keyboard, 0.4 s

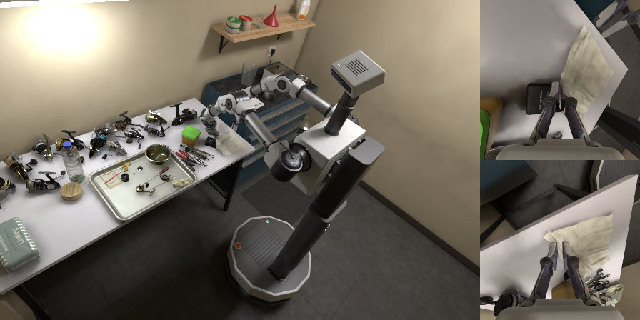R 203 1127 1421, -8 97 -22, 40 -17 -90, 9. L 92 1134 1316, 35 88 32, 93 -31 -18, 2. Camera 1940, 15 70 70, 98 -21 0

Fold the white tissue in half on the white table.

R> d7 f2 s66 q8 j12 L> x2
